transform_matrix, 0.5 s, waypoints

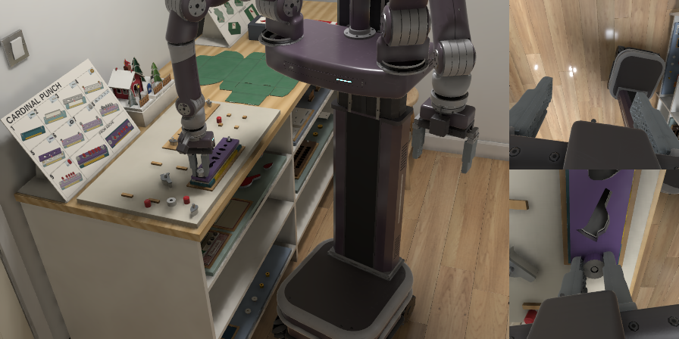R 378 -272 68, 0 0 -100, -49 87 0, 23. L 364 425 340, 0 0 -100, 0 -100 0, 94. Base. Camera 1393 782 1048, -63 -53 -56, -60 80 -7
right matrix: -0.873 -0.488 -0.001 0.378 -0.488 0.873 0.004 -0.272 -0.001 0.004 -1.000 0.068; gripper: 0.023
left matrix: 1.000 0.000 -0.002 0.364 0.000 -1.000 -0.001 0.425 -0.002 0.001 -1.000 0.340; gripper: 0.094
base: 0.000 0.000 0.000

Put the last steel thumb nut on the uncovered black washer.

right matrix: -0.846 -0.534 -0.003 0.377 -0.534 0.846 0.003 -0.271 0.001 0.004 -1.000 0.069; gripper: 0.034
left matrix: 1.000 0.000 -0.001 0.364 0.000 -1.000 -0.001 0.424 -0.001 0.001 -1.000 0.340
